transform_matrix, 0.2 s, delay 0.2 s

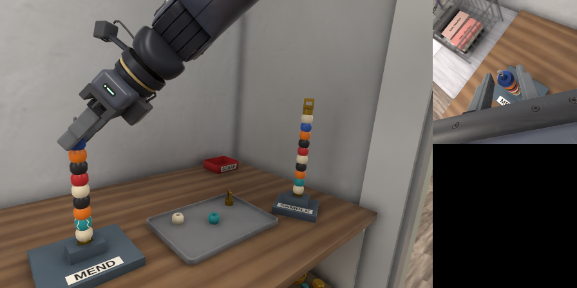R 548 213 216, 42 57 -70, 81 -59 0, 37. Base. Camera 104 268 314, 80 -55 -24, -56 -83 4
matrix: 0.414 0.808 0.420 0.548 0.569 -0.590 0.573 0.213 0.710 0.003 -0.704 0.216; gripper: 0.037
base: 0.000 0.000 0.000

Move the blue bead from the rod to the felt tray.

matrix: 0.416 0.807 0.419 0.549 0.568 -0.590 0.574 0.213 0.710 -0.001 -0.704 0.217; gripper: 0.017
